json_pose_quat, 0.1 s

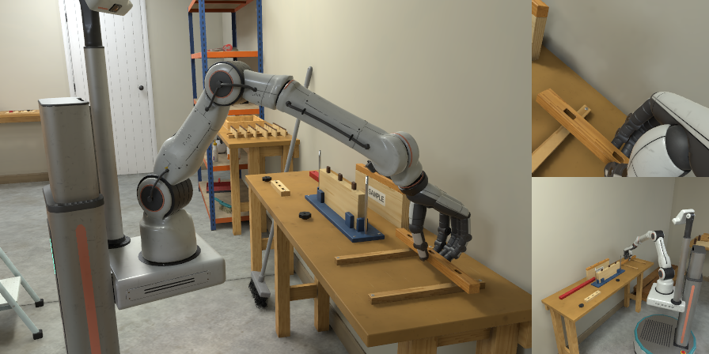R 578 -457 52, 0 0 -100, 99 -16 1, 18, tips 23 45 177, 30 86 179, 6 83 178, -18 80 173, -39 81 155. Base. Camera -255 -1187 511, 45 86 -25, 88 -47 -2
{"arm": {"position": [0.578, -0.457, 0.052], "rotation": [0.003, 0.763, 0.646, 0.001], "gripper": 0.018, "thumb": [0.023, 0.045, 0.177], "index": [0.030, 0.086, 0.179], "middle": [0.006, 0.083, 0.178], "ring": [-0.018, 0.080, 0.173], "little": [-0.039, 0.081, 0.155]}, "base": [0.000, 0.000, 0.000]}

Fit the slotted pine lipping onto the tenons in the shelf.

{"arm": {"position": [0.578, -0.456, 0.088], "rotation": [0.003, 0.763, 0.647, 0.000], "gripper": 0.003, "thumb": [0.025, 0.079, 0.165], "index": [0.029, 0.066, 0.171], "middle": [0.006, 0.076, 0.174], "ring": [-0.017, 0.074, 0.171], "little": [-0.039, 0.082, 0.155]}}
